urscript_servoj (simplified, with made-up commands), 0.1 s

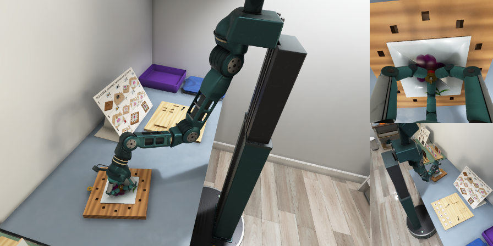R joints -38 16 85 21 -68 146, 416 305 26, 0 -1 -100, -35 -94 1, 19, tips 0 -18 136, 15 9 136, -15 9 135. Torso joints 703. Base. Camera 88 841 857, 12 -79 -60, -97 -21 9
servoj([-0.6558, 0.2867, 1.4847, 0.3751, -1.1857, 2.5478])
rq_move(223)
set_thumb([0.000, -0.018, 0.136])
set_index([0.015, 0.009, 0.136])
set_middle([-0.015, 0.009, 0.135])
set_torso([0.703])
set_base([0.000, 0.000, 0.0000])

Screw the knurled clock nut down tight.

servoj([-0.7133, 0.2605, 1.5250, 0.1301, -1.1004, 2.9356])
rq_move(248)
set_thumb([0.000, -0.012, 0.133])
set_index([0.008, 0.004, 0.131])
set_middle([-0.009, 0.004, 0.131])
set_base([0.000, 0.000, 0.0001])
